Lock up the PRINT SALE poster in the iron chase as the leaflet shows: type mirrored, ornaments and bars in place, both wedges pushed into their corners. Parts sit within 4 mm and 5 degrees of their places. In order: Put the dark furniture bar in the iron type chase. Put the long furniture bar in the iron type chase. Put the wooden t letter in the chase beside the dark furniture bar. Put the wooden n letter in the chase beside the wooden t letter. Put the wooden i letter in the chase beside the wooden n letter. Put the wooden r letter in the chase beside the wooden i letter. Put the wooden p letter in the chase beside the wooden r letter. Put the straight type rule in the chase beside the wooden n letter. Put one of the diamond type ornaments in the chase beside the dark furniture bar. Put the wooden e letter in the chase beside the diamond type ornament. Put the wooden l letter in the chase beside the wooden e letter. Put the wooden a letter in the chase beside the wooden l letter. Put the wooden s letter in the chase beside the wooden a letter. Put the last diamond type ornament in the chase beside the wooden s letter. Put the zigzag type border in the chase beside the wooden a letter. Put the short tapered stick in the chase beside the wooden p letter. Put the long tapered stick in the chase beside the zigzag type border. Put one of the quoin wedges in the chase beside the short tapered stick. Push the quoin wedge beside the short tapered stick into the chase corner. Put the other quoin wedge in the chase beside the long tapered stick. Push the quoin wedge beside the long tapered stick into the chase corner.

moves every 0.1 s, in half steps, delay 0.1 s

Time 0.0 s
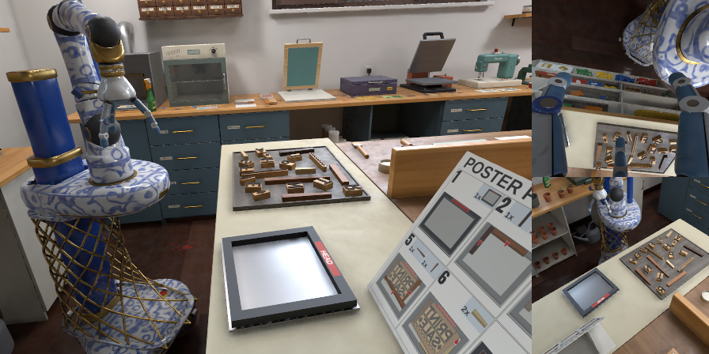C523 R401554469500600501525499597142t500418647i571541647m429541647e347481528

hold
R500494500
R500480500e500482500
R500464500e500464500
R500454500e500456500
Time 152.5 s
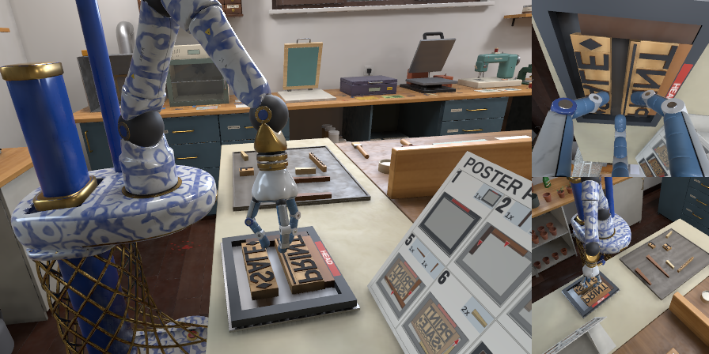C523 R503593399504597478597491477033t500475646i522512646m479512646e450473440

R536498627507490505500t500499501i501501501m499501501
R536496627507488505500t500503500i497499499m503498499
R536496627506488503500t500500501i500500501m499500501e511500529
R537498629508488501500t500501500i498499500m502499500
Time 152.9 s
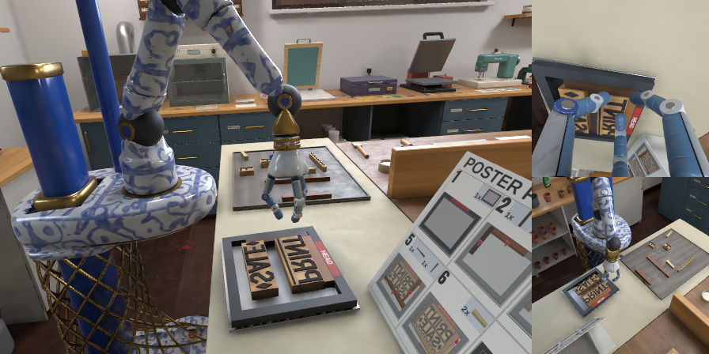C523 R510592427503598482599494485031t500475646i520512646m480511646e452473448

R537498629508488503500t500502499i497498499m503498499
R537498629506488503500t500501500i501500500m499501500
R536498627506488501500
R536498627508490501500i502501501
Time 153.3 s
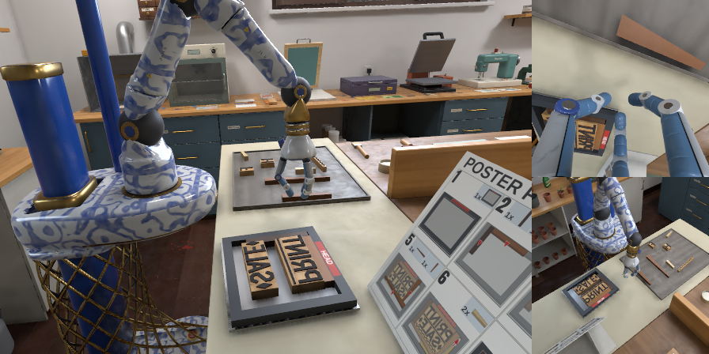C523 R518592454502599486600497493030t500476646i520511646m480512646e457474455

R536498627508490503500
R537498629506488503500
R536498627506488501500
R536498627506488499500
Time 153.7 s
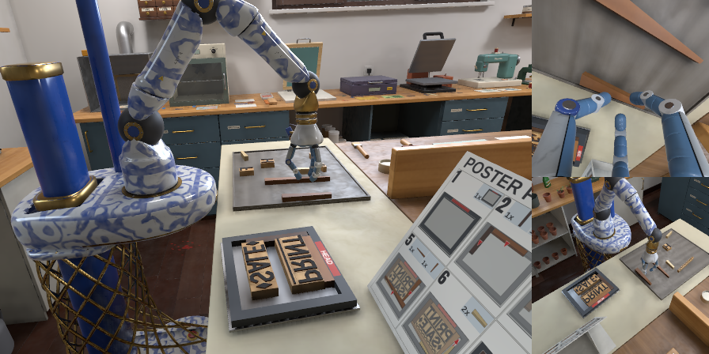C523 R525591482501600491600499501032t500476647i521512647m479512646e465479464

R536498627506488501500
R537498629508488501500
R536498627508488499500e541544544
R536498625506488499500
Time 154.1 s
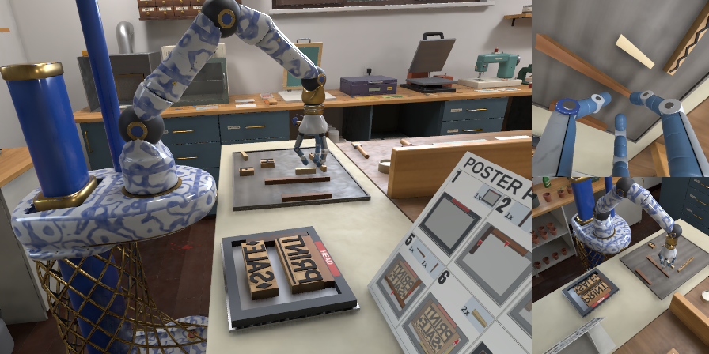C523 R533591510500600495599500510032t500476647i521512647m479512646e473488474

R534498621506490499500
R531502613506490499500
R527506594506490499500
R522508570506492499500
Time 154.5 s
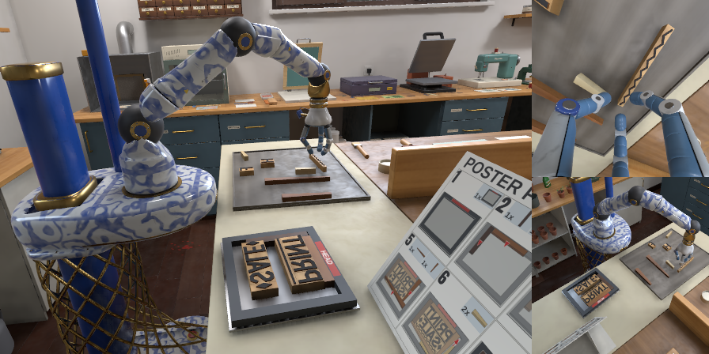C523 R539591534499600498598501518032t500476647i521512647m479512646e481500486

R515512545
R509514523502498498500
R503510510
hold
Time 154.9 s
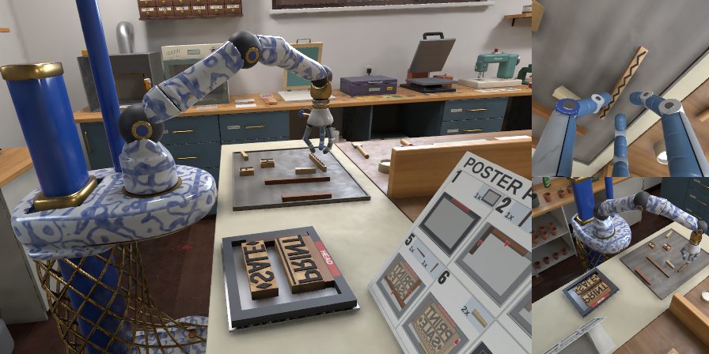C523 R541593540500600500598500520032t500476647i521512647m479512646e482506490

hold
hold
R498508502
R494516505
R496526504
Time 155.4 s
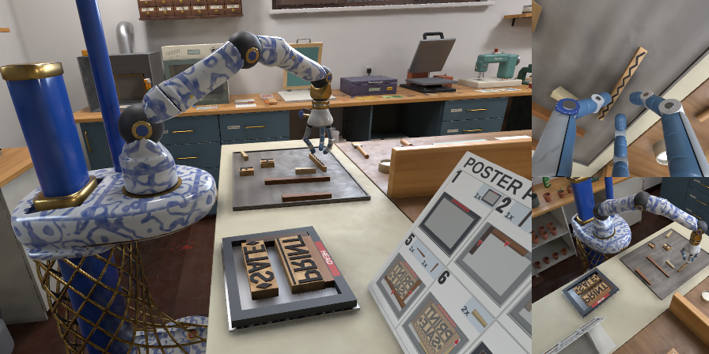C523 R541595541500600500598500520032t500476647i521512647m479512646e483506490

R498530500
R500530500
R500524500t500503500i498499500m502499500
R500518500t500505500i496498500m507496500
